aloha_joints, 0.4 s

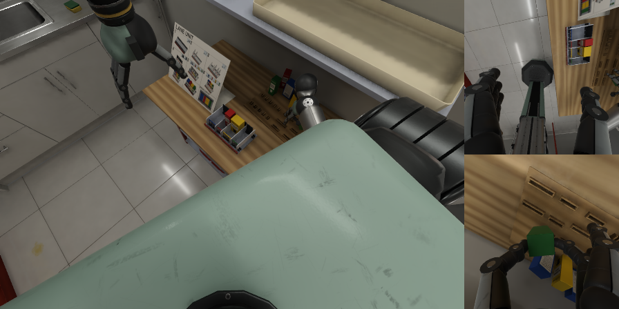R joints -10 20 24 104 14 -105 -76, 341 -567 140, -14 -29 -95, 74 61 -30, 35, tips 0 -28 144, 23 79 145, 0 25 146, -23 85 143. L joints 130 3 -110 92 -71 40 -91, 484 -39 503, 0 0 -100, 0 -100 0, 126, tips 0 76 145, 23 -74 147, 0 -74 147, -23 -74 147. Torso joints 916. Base. Head -31 66. Camera 105 -34 819, 35 -21 -91, -52 -86 0
[2.275, 0.053, -1.921, 1.610, -1.235, 0.690, -1.591, 1.00, 0.000, 0.076, 0.145, 0.023, -0.074, 0.147, 0.000, -0.074, 0.147, -0.023, -0.074, 0.147, -0.174, 0.350, 0.416, 1.819, 0.245, -1.826, -1.331, 0.28, 0.000, -0.028, 0.144, 0.023, 0.079, 0.145, 0.000, 0.025, 0.146, -0.023, 0.085, 0.143, 0.916, 0.000, 0.000, 0.000, -0.543, 1.151]

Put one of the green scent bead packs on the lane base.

[2.275, 0.053, -1.920, 1.611, -1.235, 0.690, -1.590, 1.00, 0.000, 0.076, 0.145, 0.023, -0.074, 0.147, 0.000, -0.074, 0.147, -0.023, -0.074, 0.147, -0.209, 0.336, 0.246, 1.981, 0.462, -1.858, -0.792, 0.16, 0.000, -0.009, 0.138, 0.023, 0.078, 0.145, 0.000, -0.003, 0.135, -0.023, 0.085, 0.143, 0.916, 0.000, 0.000, 0.000, -0.542, 1.150]
